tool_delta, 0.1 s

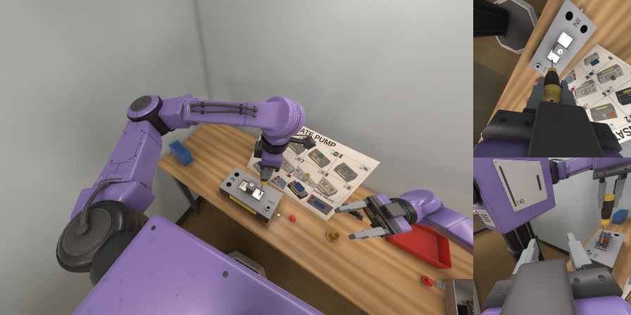R 290 428 113, -98 5 -17, -17 0 99, 56. L 94 424 267, 0 100 0, 19 0 98, 28. Base. Camera 688, 0 80 60, 100 0 0

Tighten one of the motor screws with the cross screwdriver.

R500500500 L500500499500500441472 B500500500
